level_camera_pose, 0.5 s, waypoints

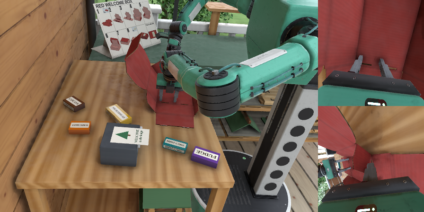R 83 553 1213, -24 72 -64, 2 67 74, 0. L 88 589 951, 1 97 26, 100 0 -4, 50. Base. Camera 605, 5 55 83, 100 -8 0
R521638553476572436502567574000 L522647488501597526600500496050 B500500500

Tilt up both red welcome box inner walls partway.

R525633565482586453505549587000 L523641478497598521598499519038
